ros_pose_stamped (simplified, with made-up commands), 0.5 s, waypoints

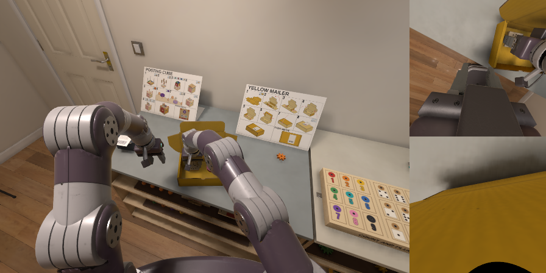R 586 51 35, 15 0 -99, 1 -100 0, 54. L 506 195 173, 17 -10 -98, -1 -99 10, 40. Base. Camera 26 0 773, 72 -1 -69, -1 -100 0
right_pose: {position: {x: 0.5859, y: 0.0508, z: 0.0347}, orientation: {x: -0.997, y: -0.004, z: -0.076, w: 0.001}}
right_gripper: {position: 0.0541}
left_pose: {position: {x: 0.5062, y: 0.1945, z: 0.1733}, orientation: {x: 0.995, y: -0.003, z: 0.084, w: 0.052}}
left_gripper: {position: 0.0403}
base: {forward: 0.0000, left: 0.0000, turn_left: 0.000}

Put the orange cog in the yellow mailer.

right_pose: {position: {x: 0.5860, y: 0.0505, z: 0.0240}, orientation: {x: -0.997, y: -0.004, z: -0.076, w: 0.001}}
right_gripper: {position: 0.0691}
left_pose: {position: {x: 0.5061, y: 0.1946, z: 0.1733}, orientation: {x: 0.995, y: -0.003, z: 0.084, w: 0.052}}
base: {forward: 0.0000, left: -0.0001, turn_left: 0.000}
